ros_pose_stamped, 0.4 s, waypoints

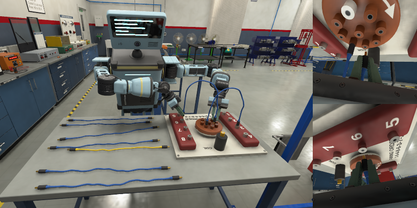R 381 260 129, 13 61 -79, -98 20 0, 14. L 472 434 133, 54 -31 -78, 50 86 0, 14. Base. Camera 1205 -37 604, -89 14 -44, 15 99 3
right_pose: {position: {x: 0.3811, y: 0.2600, z: 0.1292}, orientation: {x: -0.597, y: 0.732, z: 0.207, w: 0.255}}
right_gripper: {position: 0.0144}
left_pose: {position: {x: 0.4716, y: 0.4335, z: 0.1335}, orientation: {x: 0.246, y: 0.911, z: -0.084, w: 0.319}}
left_gripper: {position: 0.0142}
base: {forward: 0.0000, left: 0.0000, turn_left: 0.000}

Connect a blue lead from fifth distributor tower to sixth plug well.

right_pose: {position: {x: 0.3800, y: 0.2570, z: 0.1241}, orientation: {x: -0.597, y: 0.732, z: 0.206, w: 0.255}}
right_gripper: {position: 0.0000}
left_pose: {position: {x: 0.4710, y: 0.4291, z: 0.1286}, orientation: {x: 0.246, y: 0.911, z: -0.084, w: 0.319}}
left_gripper: {position: 0.0003}
base: {forward: -0.0001, left: -0.0002, turn_left: 0.000}
